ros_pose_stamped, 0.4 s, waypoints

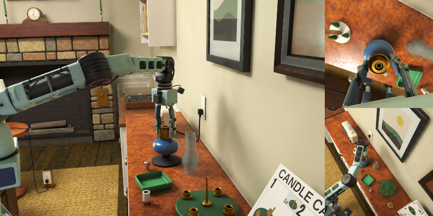R 665 47 139, -1 -1 -100, 35 -94 0, 63. Camera 145 -1065 542, 40 88 -24, 91 -42 -3
pose: {position: {x: 0.6647, y: 0.0466, z: 0.1386}, orientation: {x: 0.984, y: 0.176, z: -0.005, w: 0.003}}
gripper: {position: 0.0632}

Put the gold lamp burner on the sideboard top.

pose: {position: {x: 0.6652, y: 0.0475, z: 0.1381}, orientation: {x: 0.988, y: 0.153, z: -0.008, w: 0.002}}
gripper: {position: 0.0698}
